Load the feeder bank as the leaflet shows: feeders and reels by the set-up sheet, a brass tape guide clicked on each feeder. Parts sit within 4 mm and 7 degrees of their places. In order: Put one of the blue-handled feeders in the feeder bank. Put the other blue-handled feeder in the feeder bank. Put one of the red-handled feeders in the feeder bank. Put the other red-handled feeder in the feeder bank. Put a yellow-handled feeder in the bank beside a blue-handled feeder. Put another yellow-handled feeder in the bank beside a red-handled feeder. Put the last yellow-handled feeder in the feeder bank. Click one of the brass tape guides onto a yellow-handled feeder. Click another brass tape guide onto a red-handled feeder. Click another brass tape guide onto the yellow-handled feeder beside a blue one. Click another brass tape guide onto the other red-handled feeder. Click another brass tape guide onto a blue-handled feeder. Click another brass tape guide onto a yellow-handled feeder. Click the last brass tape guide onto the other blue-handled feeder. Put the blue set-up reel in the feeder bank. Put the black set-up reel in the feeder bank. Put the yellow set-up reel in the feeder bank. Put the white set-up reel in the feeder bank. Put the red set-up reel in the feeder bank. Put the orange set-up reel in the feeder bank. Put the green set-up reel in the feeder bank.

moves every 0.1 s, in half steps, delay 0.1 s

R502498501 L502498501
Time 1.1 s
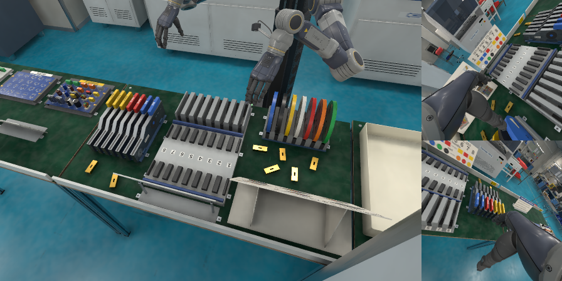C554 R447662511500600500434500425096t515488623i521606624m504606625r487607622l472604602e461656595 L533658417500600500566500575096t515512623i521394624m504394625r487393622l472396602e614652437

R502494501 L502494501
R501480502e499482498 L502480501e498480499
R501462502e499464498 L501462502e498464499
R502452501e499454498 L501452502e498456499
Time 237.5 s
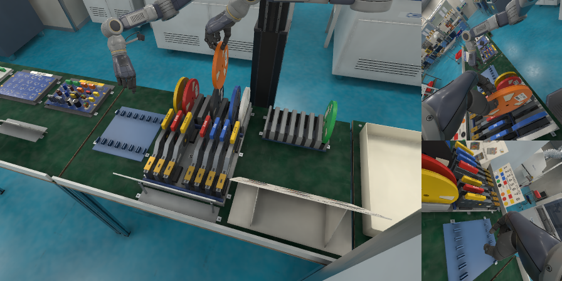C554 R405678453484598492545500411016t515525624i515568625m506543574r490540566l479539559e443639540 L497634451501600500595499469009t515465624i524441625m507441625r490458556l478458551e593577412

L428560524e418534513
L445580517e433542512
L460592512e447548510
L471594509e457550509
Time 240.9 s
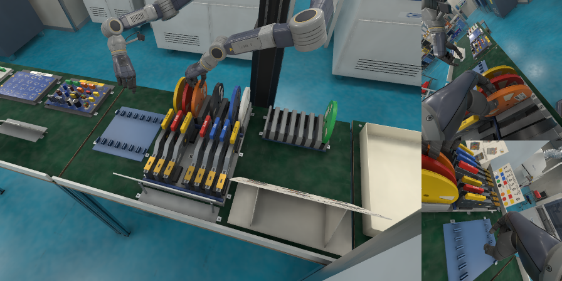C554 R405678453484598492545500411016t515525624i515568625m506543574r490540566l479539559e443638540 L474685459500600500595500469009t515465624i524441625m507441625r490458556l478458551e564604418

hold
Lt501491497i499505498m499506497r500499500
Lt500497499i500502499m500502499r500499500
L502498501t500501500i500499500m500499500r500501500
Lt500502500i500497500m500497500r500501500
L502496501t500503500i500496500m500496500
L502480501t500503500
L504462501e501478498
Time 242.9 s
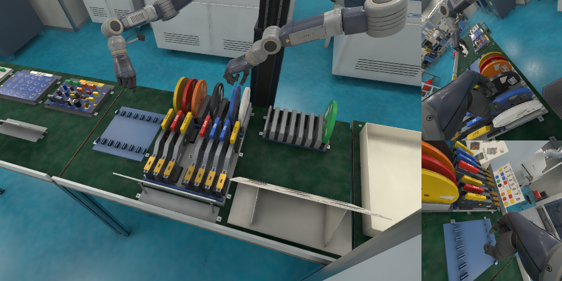C554 R405678453484598492545500411016t515525624i515568625m506543574r490540566l479539559e443639540 L519671444500600500595500469020t515471624i524436625m506436625r490460566l479460559e610590409

L604498470e616508538
L601496469e615512548
L601496469e611520560
L601498469e605522570
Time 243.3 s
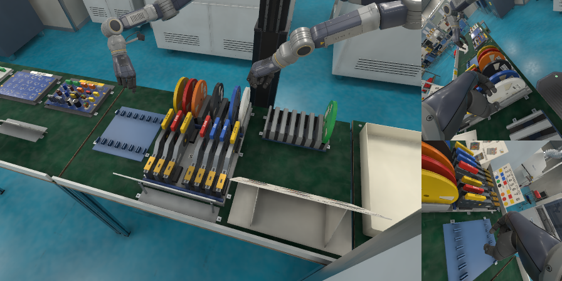C554 R405678453484598492545500411016t515525624i515568625m506543574r490540566l479539559e443638540 L541670437499600500595500469020t515471624i524436625m506436625r490460566l479461560e637591417

L601498469e595520578
L603498468e584514583
L603496466e572514585
L601496467e558508580
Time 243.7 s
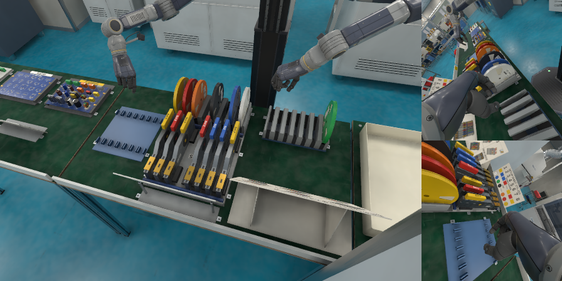C554 R405678453484598492545500411016t515525624i515568625m506543574r490540566l479539559e442639540 L563670430499600500595500469020t515471624i524436625m506436625r490460566l479461560e659595435

L603498468e547508578
L603498466e536504569
L601498467e527504561
L599500469e520500550
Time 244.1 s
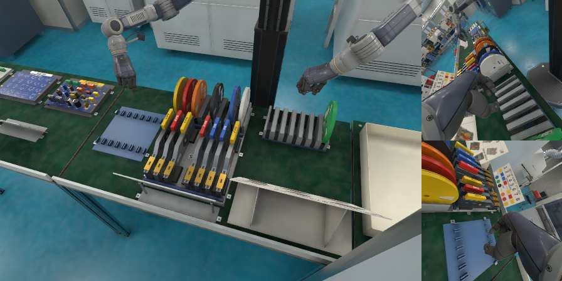C554 R405678453484598492545500411016t515525624i515568625m506543574r490540566l479539559e443638540 L585669422499600500595501469020t515471624i524436625m506436625r490460566l479461560e670597453

L594504471e515502541
L582510475e508508527
Re498500499 L554530484e503518510
L527548492e499524498
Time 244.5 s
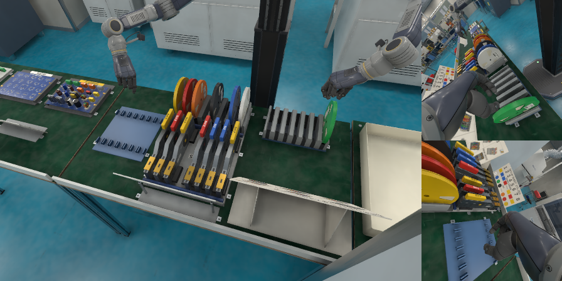C554 R405678453484598492545500411016t515525624i515568625m506543574r490540566l479539559e442639539 L605670416499600500595501469020t515471624i524436625m506436625r490460566l479461560e674598463

L508548498e498526494
L502540501e495522491
L501534502e495520491
L501530502e496518493
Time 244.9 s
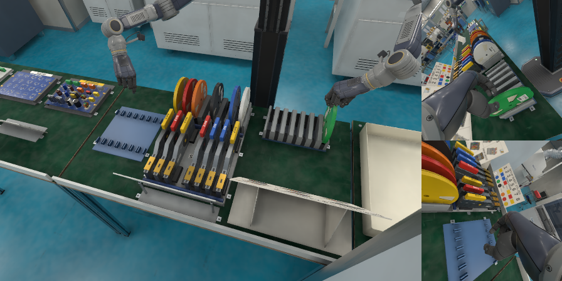C554 R405678453484598492545500411016t515525624i515568625m506543574r490540566l479539559e442638540 L608680415500600500595500469020t515471624i524436625m506436625r490460566l479461560e673604462

L501518502e499510498
hold
hold
hold
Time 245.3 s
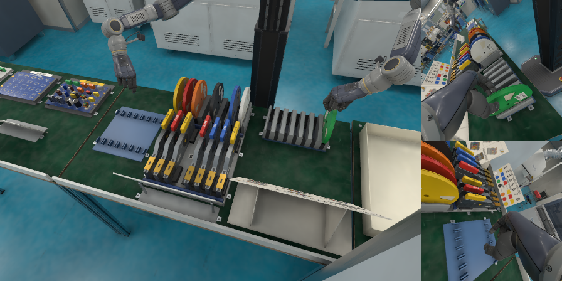C554 R405678453484598492545500411016t515525624i515568625m506543574r490540566l479539559e442639540 L608684415500600500595500469020t515471624i524436625m506436625r490460566l479461560e673606461

hold
hold
L499500502
hold
hold
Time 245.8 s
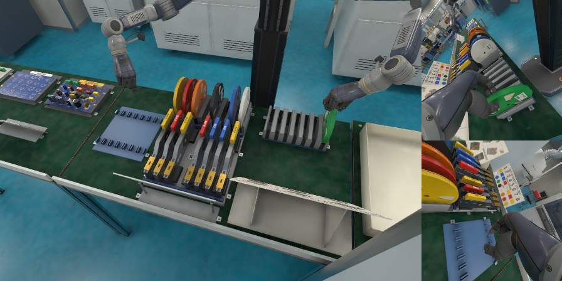C554 R405678453484598492545500411016t515525624i515568625m506543574r490540566l479539559e442638540 L608684415500600500595500469020t515471624i524436625m506436625r490460566l479461560e673606461

hold
L501500502t500495500i500504500m500504500
L501502502
Lt500495500i500504500m500504500
Lt500496500i500504500m500505500
Lt500501500i500504500m500499500
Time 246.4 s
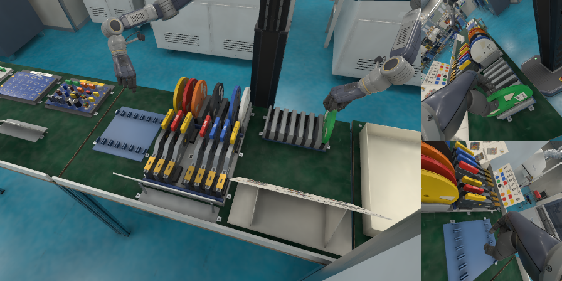C554 R405678453484598492545500411016t515525624i515568625m506543574r490540566l479539559e442638540 L608685415500600500595500469012t515467624i524439625m506439625r490460566l479461560e673606461

Lt500497499i499500500m500501499
Lt501490497i499501499m500503498r500500498l500499498
L501496502t501485495i499504498m499506498r500500497l501500497
L501482502i499506498l501500497
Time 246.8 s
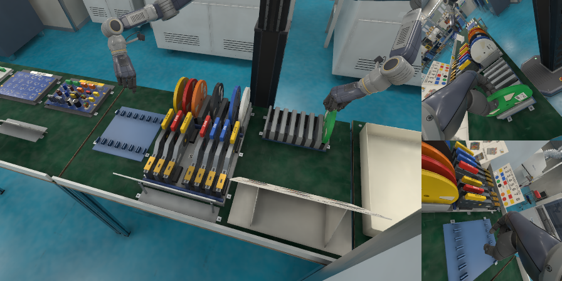C554 R405678453484598492545500411016t515525624i515568625m506543574r490540566l479539559e442638540 L608685415500600500595500469010t515466624i523440625m507440625r490460565l479461559e673606461

L501462502t501487496m499507497r500500497l501500497
L502436501r500500497e504462505
L501416502r500500497l500500498e504450507
Re499496498 L488410508r500500497l500500498e502450506
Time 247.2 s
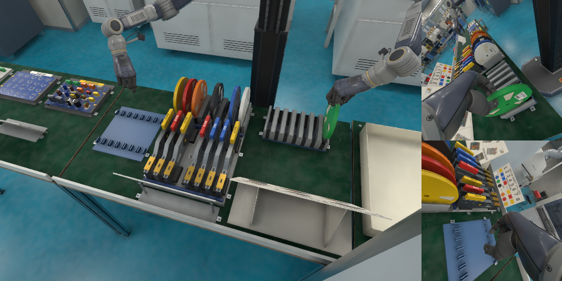C554 R405678453484598492545500411016t515525624i515568625m506543574r490540566l479539559e442638540 L608674415500600500595500469009t515465624i523440625m506441625r491460561l479461555e674602462

L471414513e498454499
L443430520i499507498r500499497l500499498e494460487
L420446527e486468469
L409458530e483472459
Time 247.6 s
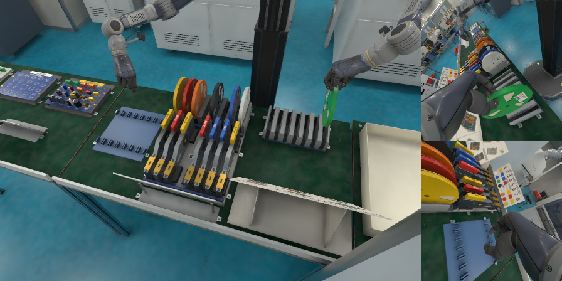C554 R405678453484598492545500411016t515525624i515568625m506543574r490540566l479539559e442638540 L599658418500600500595500469009t515465624i523440625m506441625r491460558l479460553e673592462

L407462531r499499499l500499499e479474452
L408462533e473472448
L409462532e468472443
L409464532t500488496r500498499l500499499e464492436
